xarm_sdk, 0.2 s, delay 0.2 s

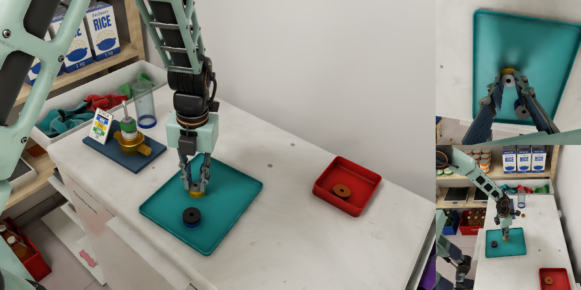R 461 92 42, 0 -2 -100, 47 -88 1, 23. Base. Camera 97 -269 605, 58 48 -66, 65 -76 3
arm.set_servo_cartesian([460.8, 92.1, 42.0, 179.2, 0.4, 28.2])
arm.set_gripper_position(142)
base.move(0.0, 0.0, 0.0)

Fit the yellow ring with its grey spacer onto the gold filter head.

arm.set_servo_cartesian([463.3, 91.1, 41.4, 179.2, 0.3, 28.2])
arm.set_gripper_position(81)
base.move(-0.1, 0.1, 0.0)
